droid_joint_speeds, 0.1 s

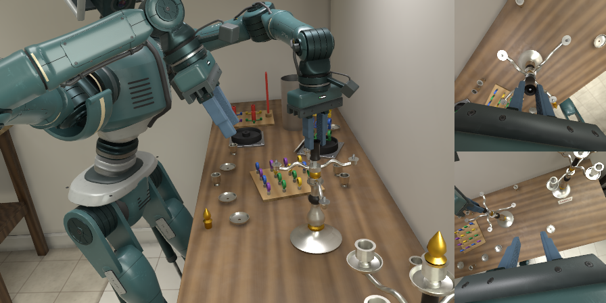R joints 130 66 -102 119 -79 83 38, 433 -254 1183, 41 12 -90, 27 -96 0, 42. L joints 105 0 -104 58 -69 87 16, 532 -28 1060, 0 1 -100, -64 -77 0, 22. Torso joints 428. Base. Camera 708 -873 1439, -38 83 -41, 92 37 -10

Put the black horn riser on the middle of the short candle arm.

[0.00, 0.00, 0.00, 0.00, 0.00, 0.00, 0.00, 0.62, -0.09, 0.00, -0.04, 0.02, -0.05, -0.09, 0.01, 1.00, 0.000, 0.000, 0.000, 0.00]
